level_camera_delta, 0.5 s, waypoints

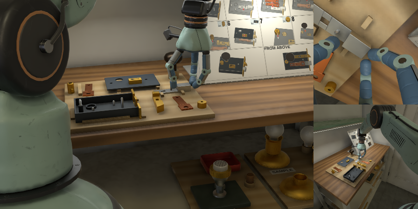R 82 388 1103, -7 100 -3, 94 7 33, 34, tips 0 -51 147, 10 6 146, -10 6 146. Base. Camera 424, -1 38 93, 100 3 0

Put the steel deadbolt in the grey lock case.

R500510500500500500499t500500500i500500500m500500500 B500500500
